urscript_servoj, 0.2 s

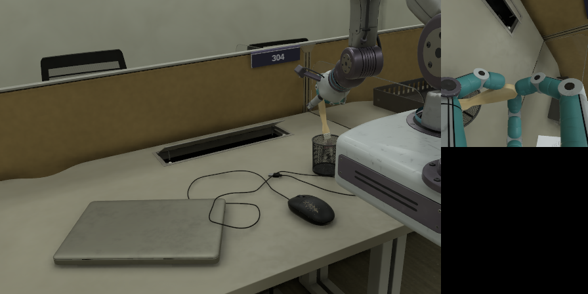R joints 13 51 129 -57 60, 521 -104 183, 81 -18 -56, 8 -90 42, 13, tips 0 -18 111, 7 4 108, -12 7 111. Torso joints 675. Camera -323 547 500, 85 -37 -38, -43 -90 -6
servoj([0.2230, 0.8981, 2.2494, -0.9883, 1.0426])
rq_move(227)
set_thumb([0.000, -0.018, 0.111])
set_index([0.007, 0.004, 0.108])
set_middle([-0.012, 0.007, 0.111])
set_torso([0.675])

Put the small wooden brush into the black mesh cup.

servoj([0.2217, 1.0100, 2.2085, -1.0593, 1.0430])
rq_move(255)
set_thumb([0.000, -0.010, 0.107])
set_index([0.003, 0.001, 0.105])
set_middle([-0.001, 0.001, 0.105])
